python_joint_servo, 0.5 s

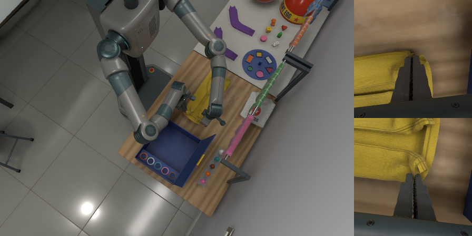R joints 75 34 -110 127 -131 79 -78, 469 -137 52, 22 -2 -97, -1 -100 2, 3. L joints 73 -8 -95 53 86 -80 62, 616 -139 52, -14 -2 -99, 0 -100 2, 2. Torso joints 776. Base. Camera 707 -628 1586, -15 26 -95, 84 54 1
right.servo_j([1.312, 0.590, -1.927, 2.211, -2.284, 1.382, -1.358])
right.gripper.move(0.003)
left.servo_j([1.279, -0.141, -1.662, 0.930, 1.495, -1.400, 1.075])
left.gripper.move(0.002)
torso.move(0.776)
base.move(0.000, 0.000, 0.000)

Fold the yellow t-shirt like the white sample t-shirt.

right.servo_j([1.387, 0.434, -1.858, 2.208, -2.126, 1.514, -1.282])
right.gripper.move(0.001)
left.servo_j([1.351, 0.046, -1.633, 1.196, 1.548, -1.411, 1.137])
left.gripper.move(0.000)
